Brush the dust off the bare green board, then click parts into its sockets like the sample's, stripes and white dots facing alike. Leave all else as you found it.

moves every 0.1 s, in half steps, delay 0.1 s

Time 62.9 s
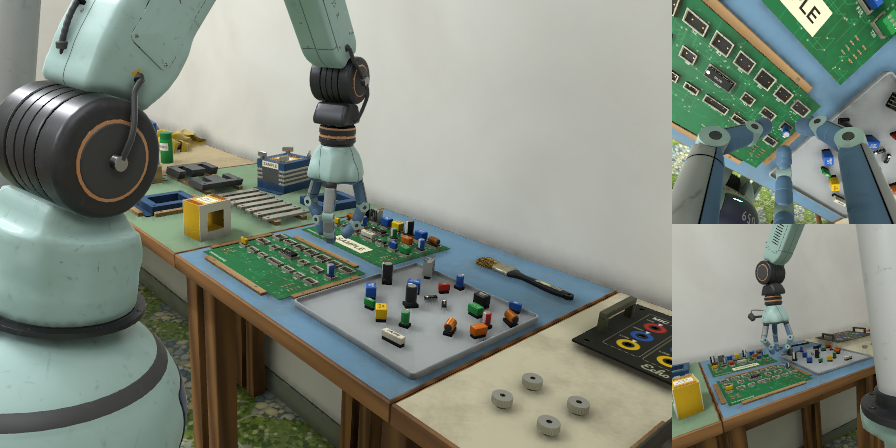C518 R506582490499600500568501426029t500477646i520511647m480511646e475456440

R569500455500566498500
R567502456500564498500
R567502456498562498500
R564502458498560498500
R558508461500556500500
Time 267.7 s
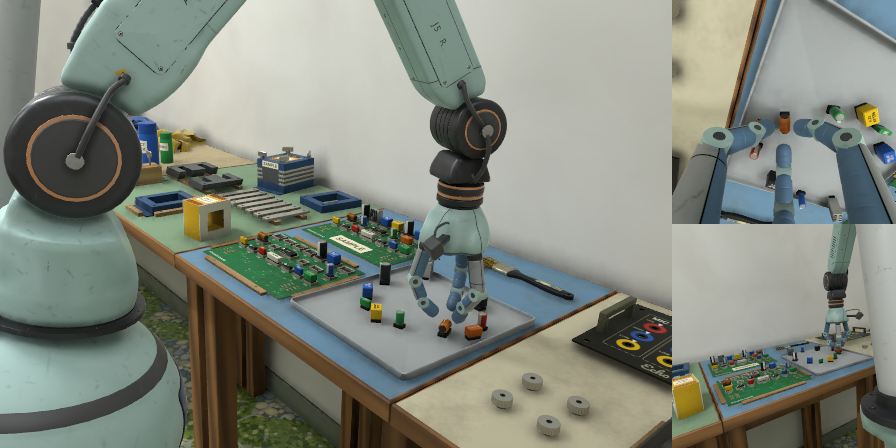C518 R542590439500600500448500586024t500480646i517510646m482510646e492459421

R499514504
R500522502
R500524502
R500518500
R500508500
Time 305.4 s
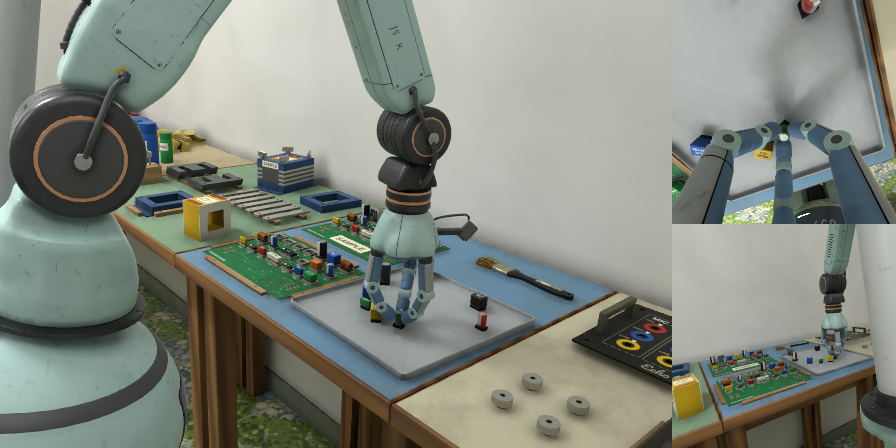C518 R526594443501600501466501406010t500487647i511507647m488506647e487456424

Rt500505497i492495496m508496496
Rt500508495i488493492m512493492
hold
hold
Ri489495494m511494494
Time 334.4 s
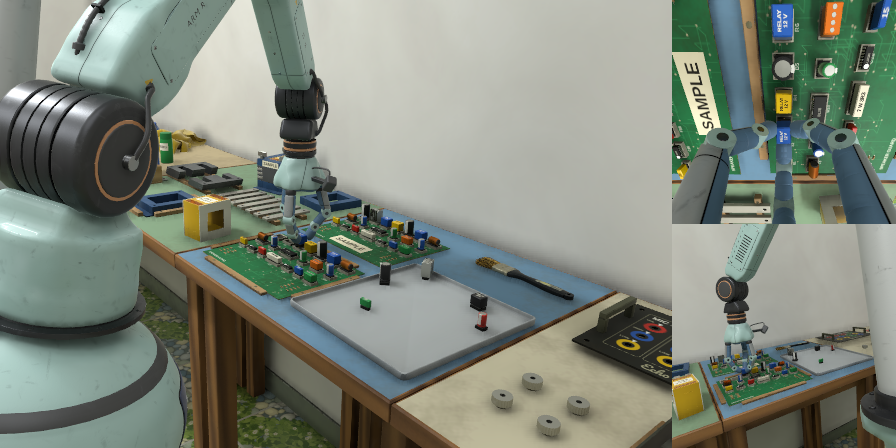C518 R487593519501600500401501486015t500484646i514507646m487507646e470469461

R500506500
R500506500
hold
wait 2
Rt500504499i495496498m504497498
Rt500501500i499500500m501500500
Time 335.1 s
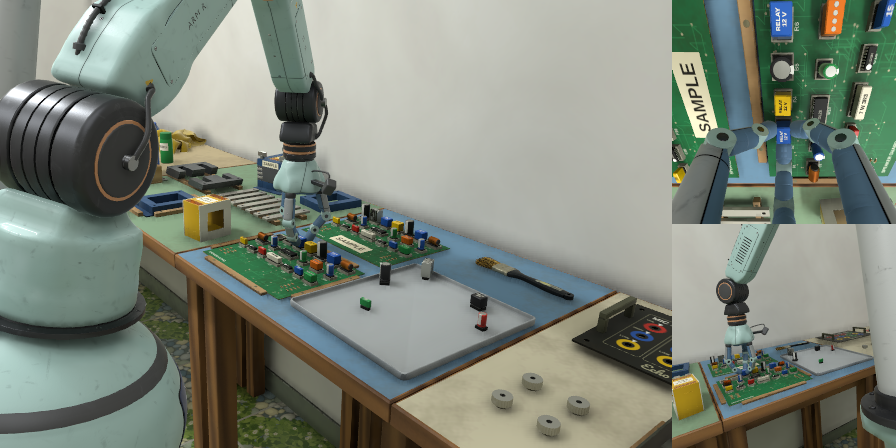C518 R487594519501600500401501486015t500484646i514507646m487507646e470469461

Rt500498500i502501500m498501500
Rt500496500i503502500m497502500
hold
Rt500498500m498501500
Ri502501500m497502500
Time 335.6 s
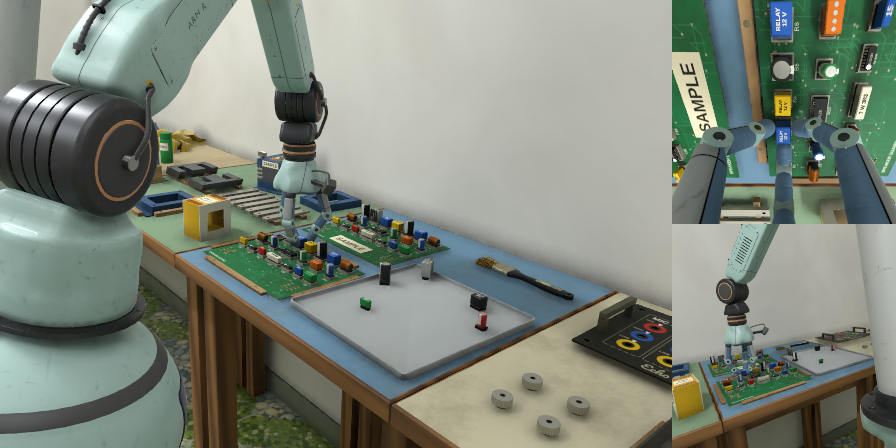C518 R487594519501600500401501486023t500479646i517509647m484509646e470469461

Ri502501500
Rt500499500
R500498500i501501500
R500494500
R500486500m499501500
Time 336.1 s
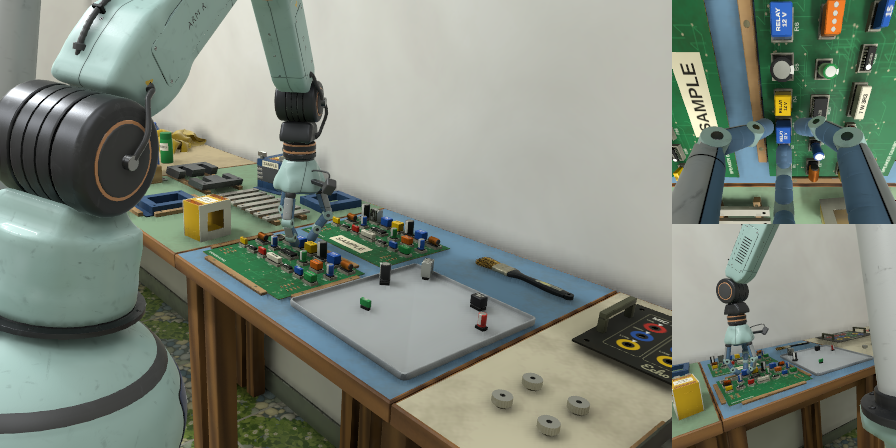C518 R487594519501600500401501486027t500478646i519510647m482510646e470469461

R500480500
R500478500
R500482500498492500500t500504500i496498500m503498500
R502490500498478502500
R502496500500462502500t500504500i496498500
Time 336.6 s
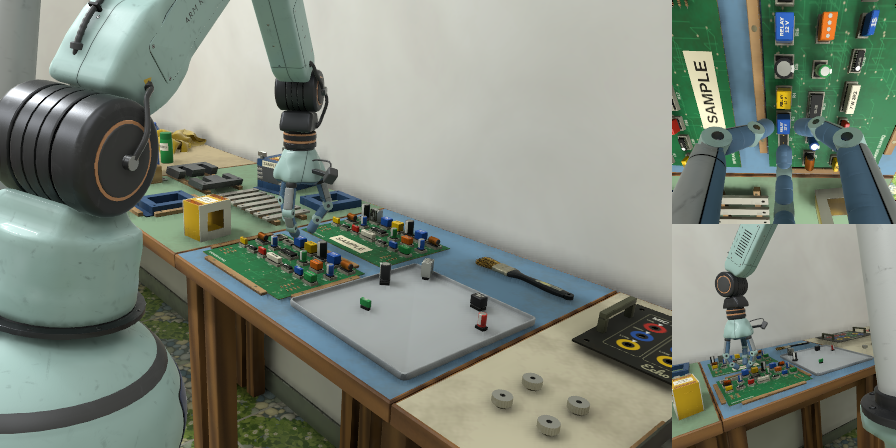C518 R487589518501600500402501478022t500481646i517509647m483510646e469467459

R502498500500444502500t500504500i496498500m504498500
R502500500500440502500t500504500i496498500
R502500500500452500500t500504500i496497500m504498500
R500502500500470500500t500504500i495497500m504498500
R500508500t500504500i495497500m504498500
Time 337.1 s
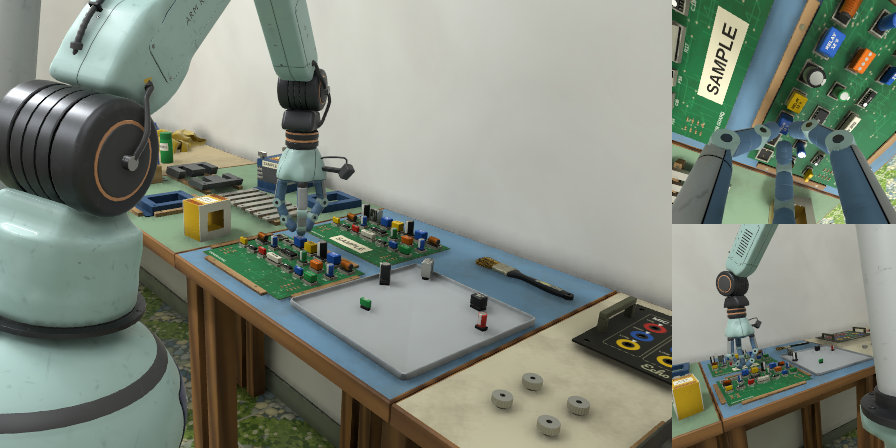C518 R487589518500600500421500439011t500487646i511506647m488507646e469467459

R500512500t500504500i495497500m504498500
R500512500500500500500t500504500i495497499m504497500
R500514498t500504500i495498499m504497500
R500518498t500504500m504497500
R500522500t500505500m504498500
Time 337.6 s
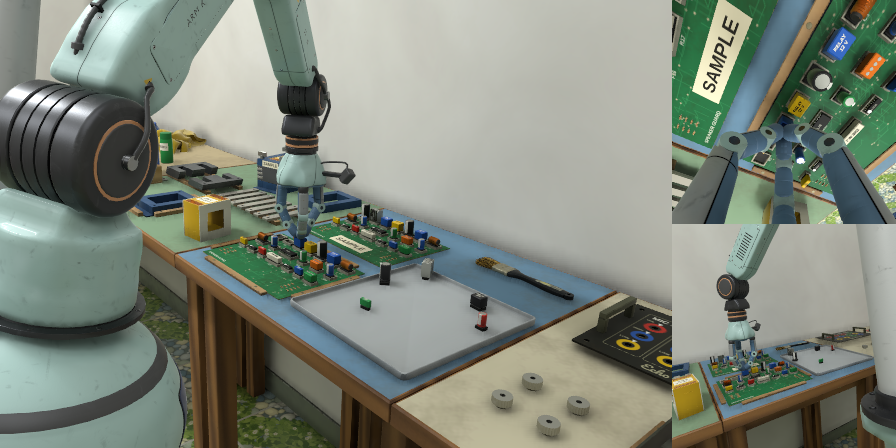C518 R487592518500600500422500438000t500491647i505503646m493503646e470468460

R500530500t500503498i498499499m502500499
R500534500t500518489i479488485m520489486
R500536498t500531476i464480465m535480466
R500536500t500538466i458476449m542477450
Rt500537467i459476450m541477451
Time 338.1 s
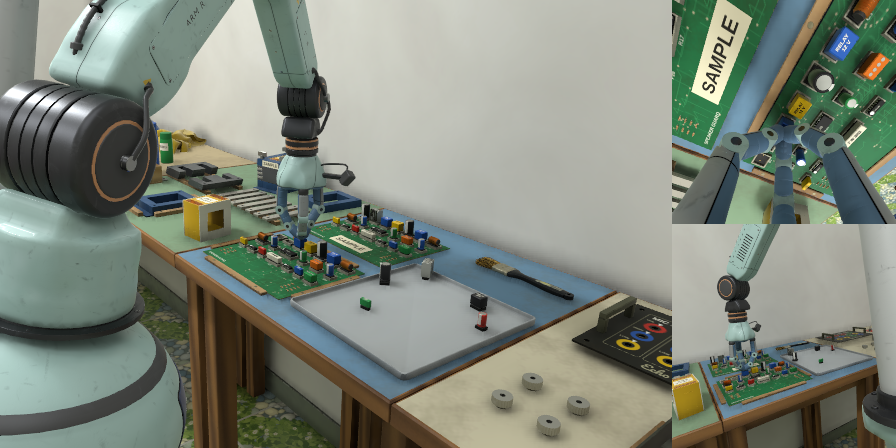C518 R488592519500600501422501438000t500494645i504502644m495502644e470469460

Ri459476451m540477452
Rt500536469m540477453
hold
R498526498t500533473i462478458m538479459
R498510498t500519487i476486481m524487481
R503488495498504500500t500500498i499499498m502499498
R512460490500510500500t500492501i508505502m493505502
R531446480500526500500t500487501i513508502m488508502
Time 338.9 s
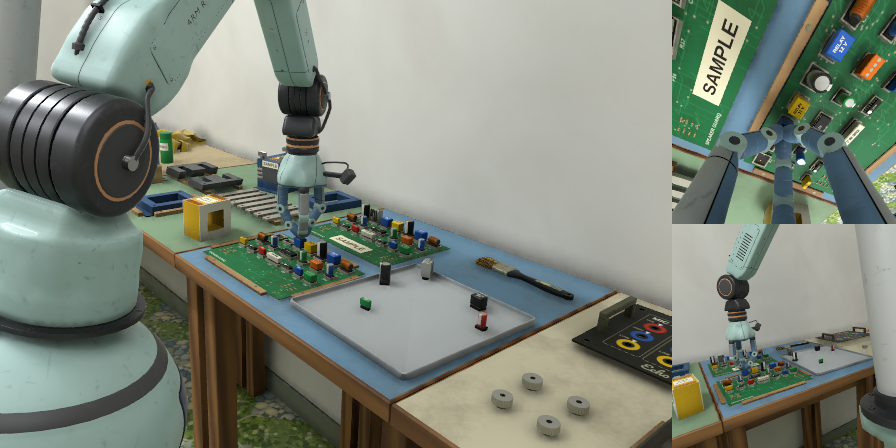C518 R489589518500600500420500441001t500491646i507503645m493503645e470466458

R555456468500546500500t500488501i512508502m488508502
R572478461500560500500
R578492458500564500500
R581498455500566500500
R581500455500566500500
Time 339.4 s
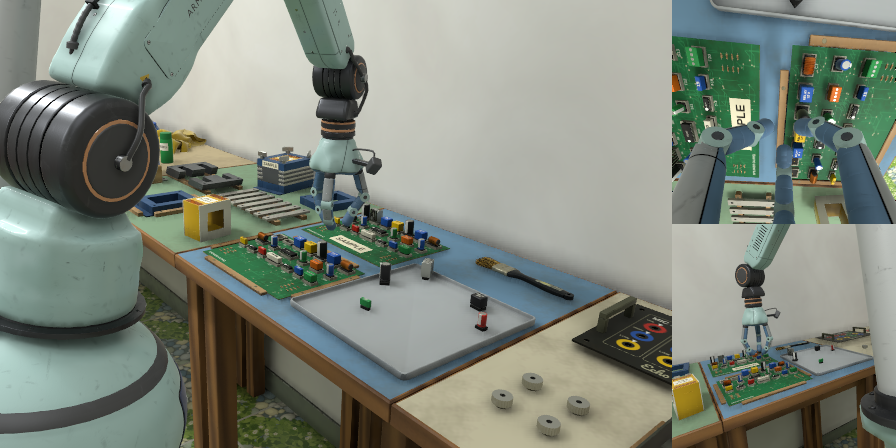C518 R508582507500600501400500491027t500479647i519511647m481511647e476463450

R581500455500568500500
R579500455500566500500
R581502453498568500500
R581502453498566498500
R577506456500564498500
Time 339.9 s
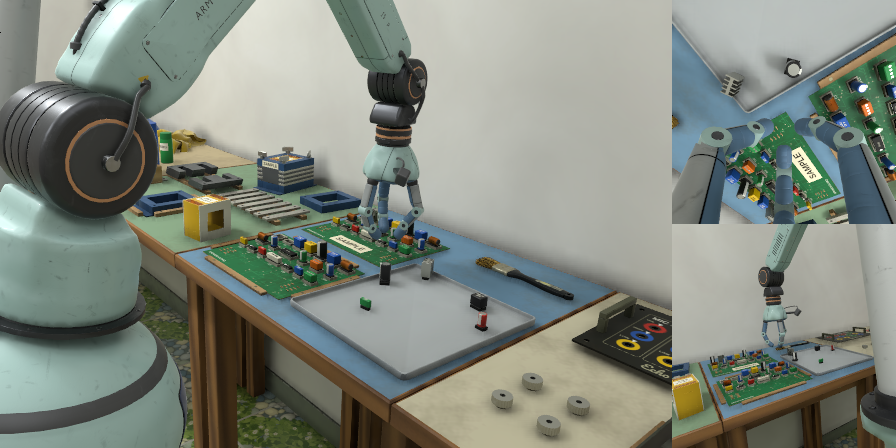C518 R530583495500600501415499552027t500479647i519511647m481511647e486466444

R568510461500558498500
R554516470500544500500
R533522482500528500500
R517518491500514498500
R508510497
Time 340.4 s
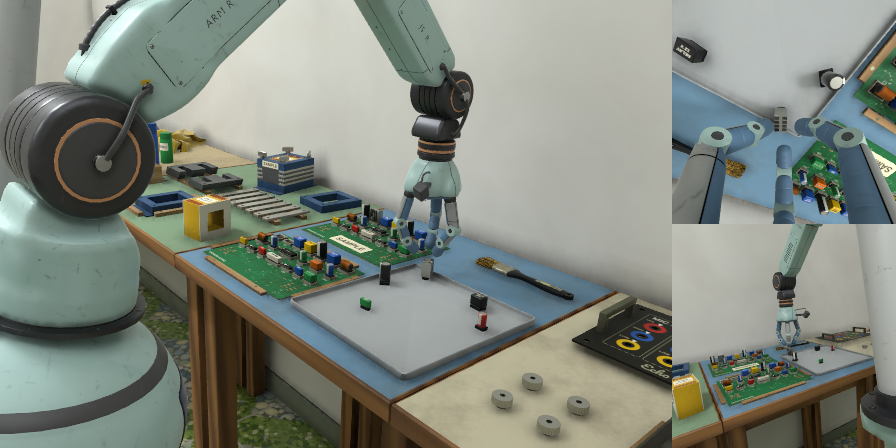C518 R543587488500600501439499579027t500479647i519511647m481511647e492470443

hold
R500500500500500500500
R498500500
R498506500
R498516502498500498500
R498522502
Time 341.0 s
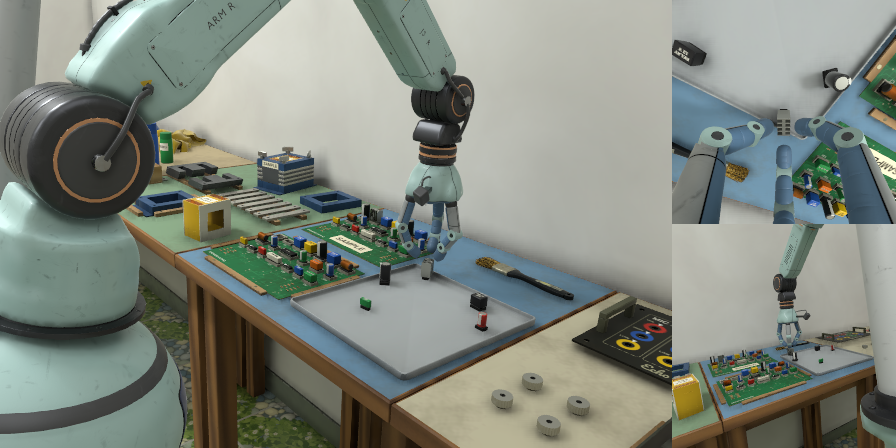C518 R543589488501600500439500579027t500479647i519511647m481511647e493471444

R500524500
R500520500
hold
hold
Rt500505500i496497500m504497500
hold
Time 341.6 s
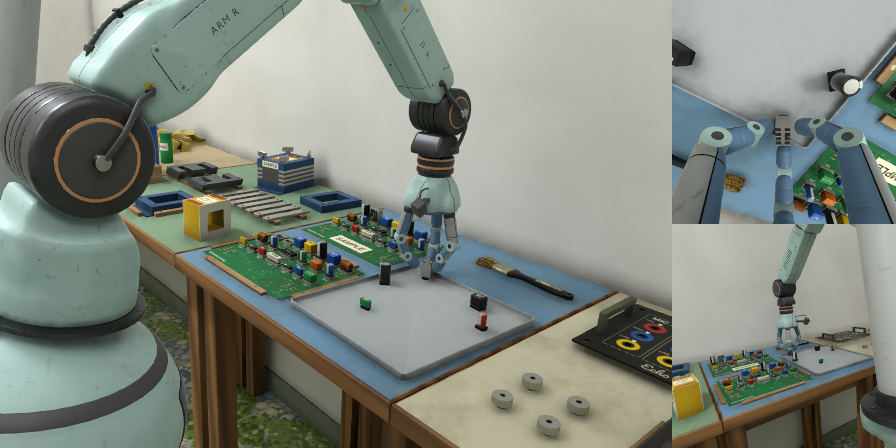C518 R543592488501600500439501579027t500479647i519511647m481511647e494473445

R500502500t500505500i495497500m505497500
Rt500505500i495497500m505497500
Rt500500499i499500500m505497500
Rt500503499i496497498m504498498
Rt500506497i491495495m508496495
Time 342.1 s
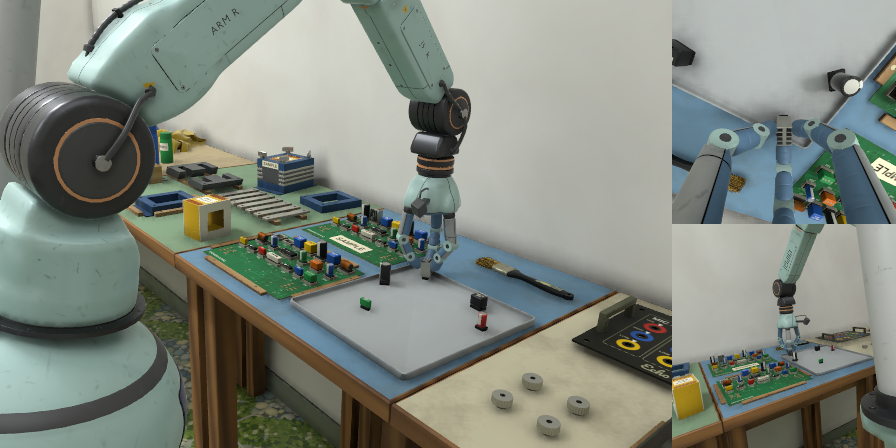C518 R543592488501600500439501579018t500483647i515509648m486508648e494473445

Rt500510496i488493493m510495494
Rm509495495
hold
Rt500508496i490492494
hold
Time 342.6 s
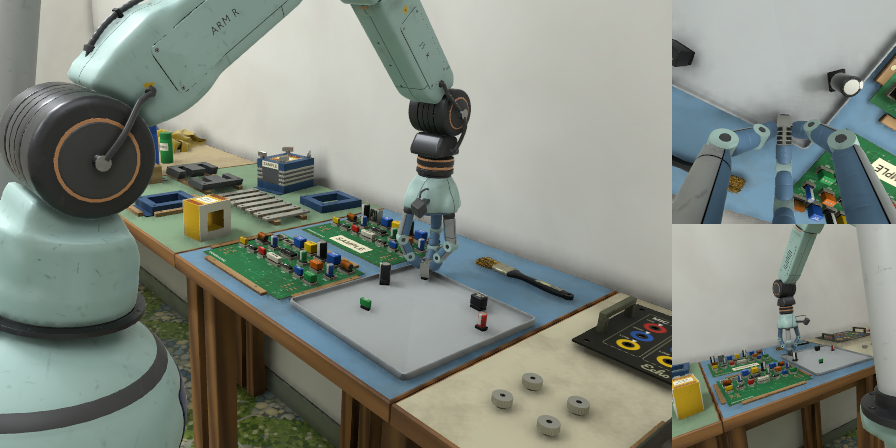C518 R543593488501600500439501579014t500485646i513508646m487507646e494473445

hold
R500498500
R500494500
R500482500
R496472501
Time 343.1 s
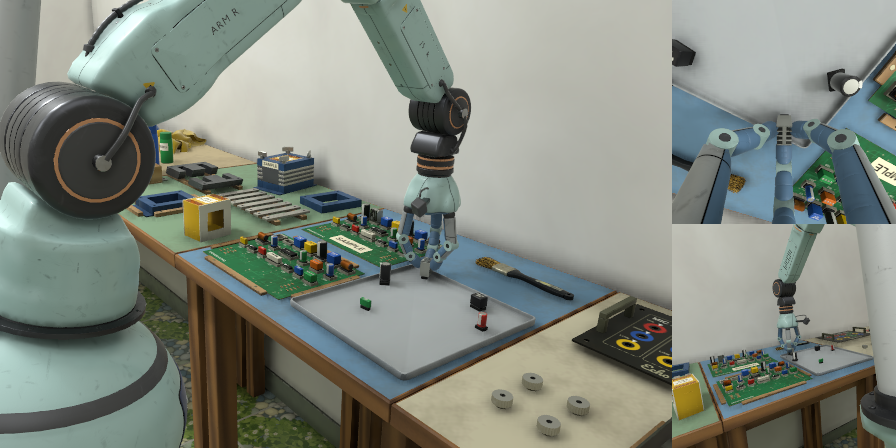C518 R543592488501600500439501579014t500485646i514508646m487507646e494472444

R483458509500492500500
R469448520500484500500
R447456534498472500500i491491494
R431472545498464500500
R420488553498460502500
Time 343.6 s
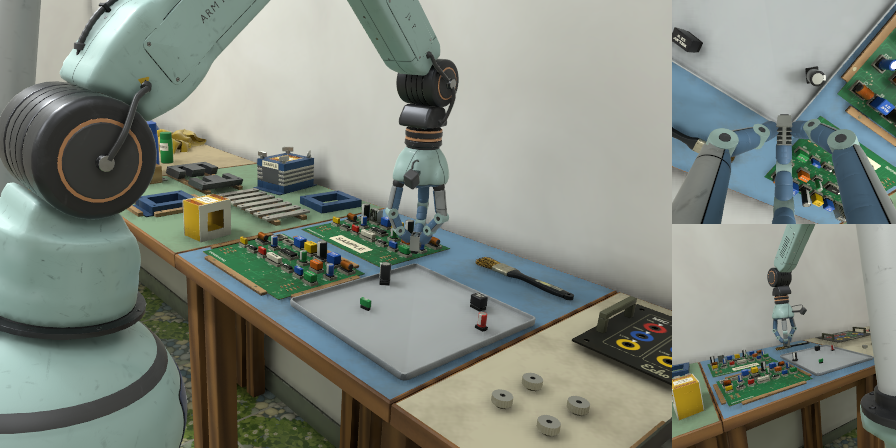C518 R534581494501600499427501569014t500485646i514508646m488507646e485465444

R414496556498456502500
R414500554498456500500
R416500554500456500500
R416500554500456502500
R414500554498456502500
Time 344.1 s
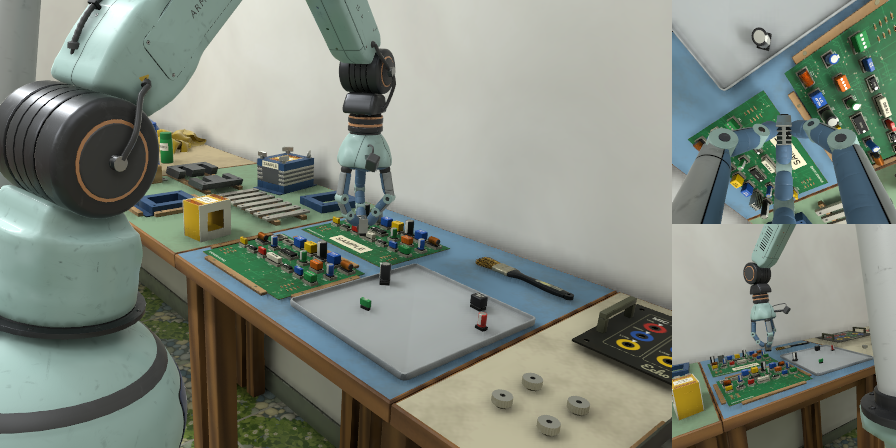C518 R510579508502600499406502534014t500484646i514508646m488507646e476463451

R416502554498458500500
R416502554500458500500
R422508551500460500500m507496496
R429516545500464500500
R447530534500472500500
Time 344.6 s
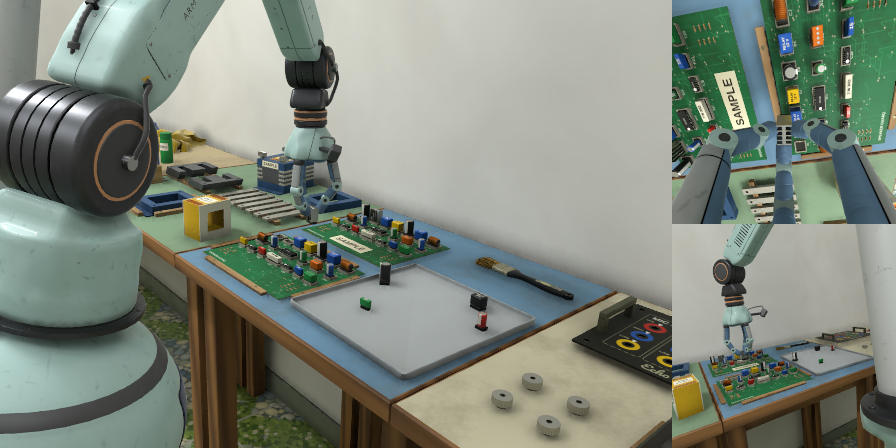C518 R488581522503600498400503495014t500484646i514508646m488507646e467466459

R465540522500482500500
R486540511500492502500
R496532503
R500518498
hold
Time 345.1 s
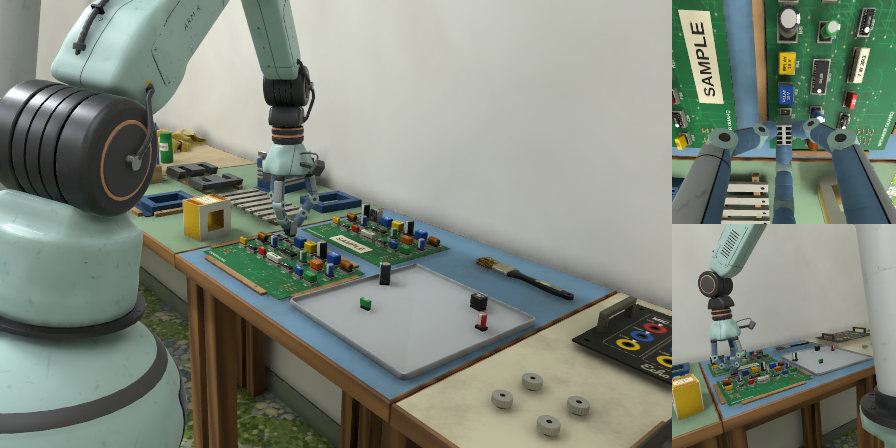C518 R481590526502600498401502483014t500484646i514508646m488507646e466471464

R500500500t501509496i490491494m506496497
hold
hold
R500502500500504498500
R500506498500506498500
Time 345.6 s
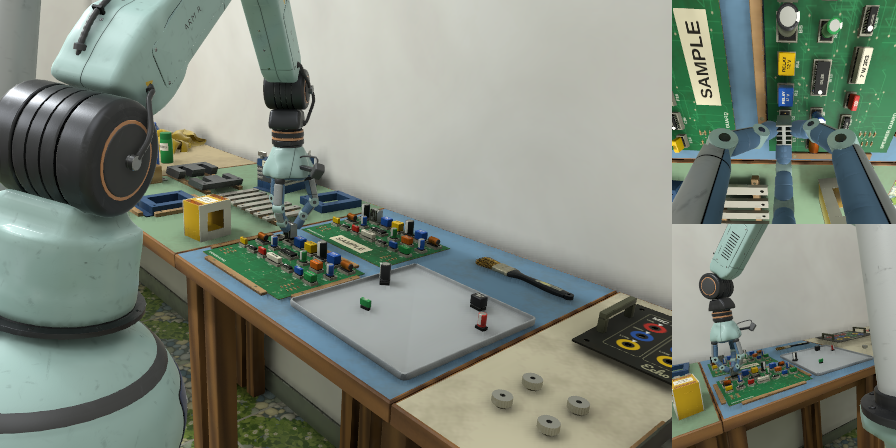C518 R481590526503600498401503484014t500484646i514508646m488507646e466471464

R500508498
R500506498500502500500
R500506500
R500506500
hold
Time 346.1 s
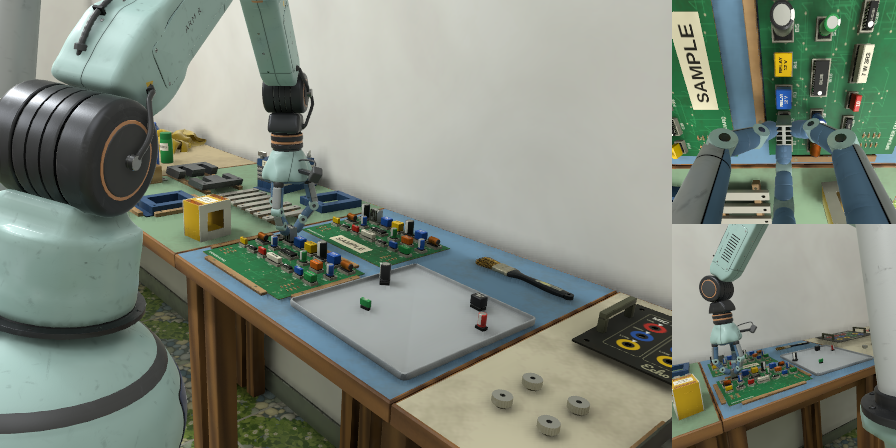C518 R481592526503600498401503486014t500484646i514508646m488507646e466472465

hold
Rt501509496i490490494m505496498
hold
Rt501507497i493493496m504497498
Rt500502499i498497499m502499499
Rt500499500i501501500m499501500
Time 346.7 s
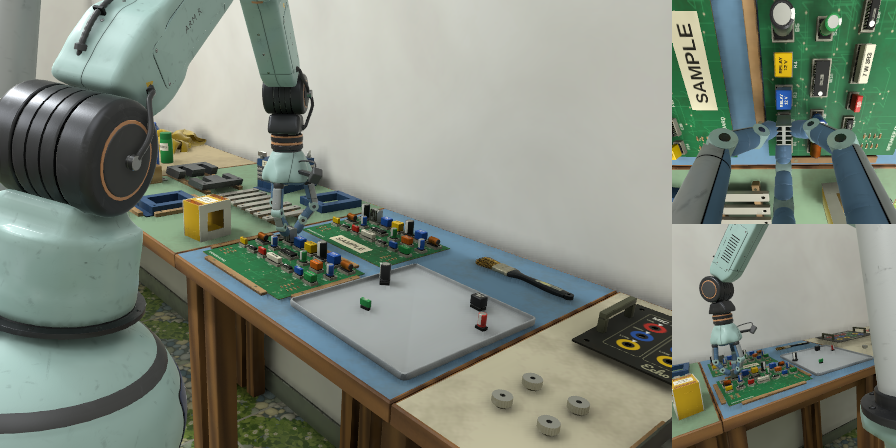C518 R481592526503600498401503486015t500484646i514508647m487507646e466472465

Rt500497500i503502500m497502500
Rt500496500i504502500m496502500
hold
Ri502501500m497502500
Rt500499500
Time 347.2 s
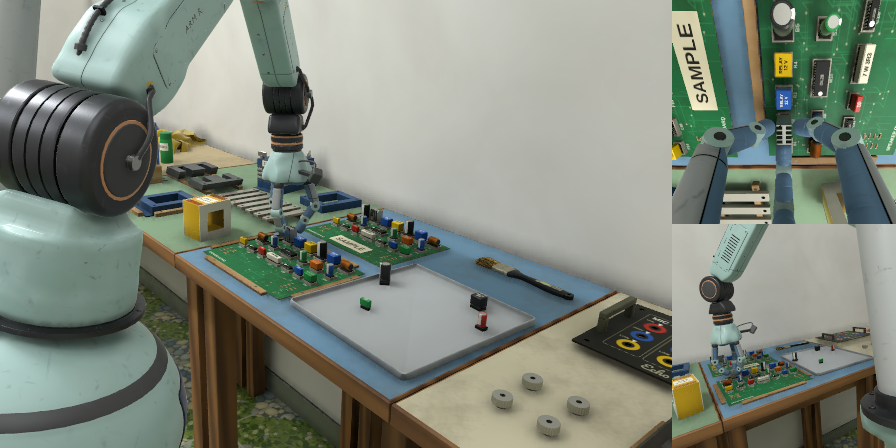C518 R481592526503600498401503486024t500480647i518510647m484509646e466472465

Rt500499500
Rm499501500
R500498500i500501500
R500490500
R500482500
R500478500
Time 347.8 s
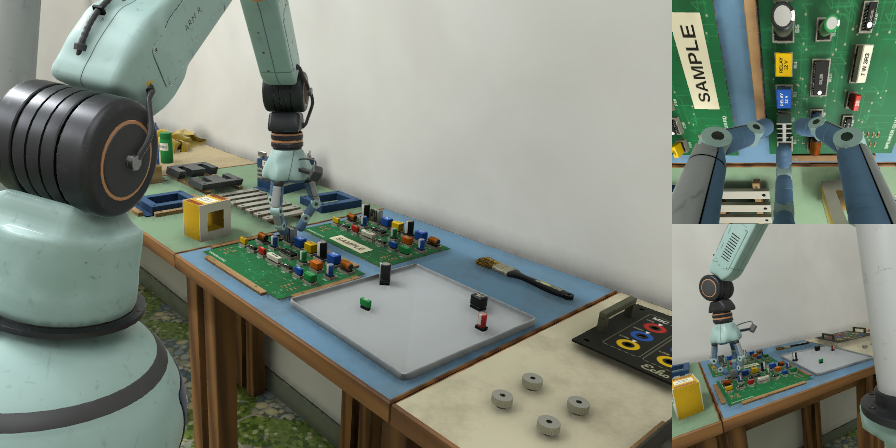C518 R481590526503600498401503486027t500479647i518511647m482510646e466470464

R500478500500498500500t500505500i495497500m504498500
R500482500500484500500
R502492498500470502500t500505500i495497500
R501498496503452504500t500505500i495497500m504498500
R501500496503440504500t500505500i495497500m504498500
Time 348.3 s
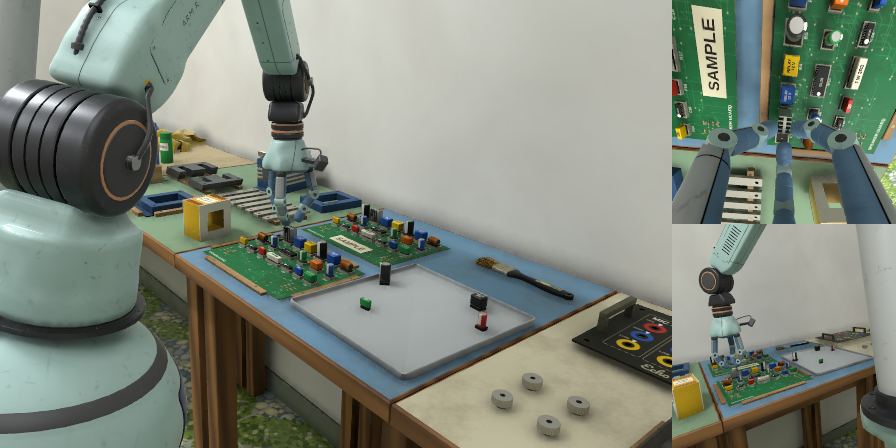C518 R481587525502600499406502465016t500485647i513508647m486508646e466468462

R502498498503444504500t500505500i495497499m504498500
R502500498501460504500t500505500i495497499m504497500
R502506498500478502500t500505500i495497500m504497500
R502510500t500505500m504497500
R500512500t500505500i496497500m504498500
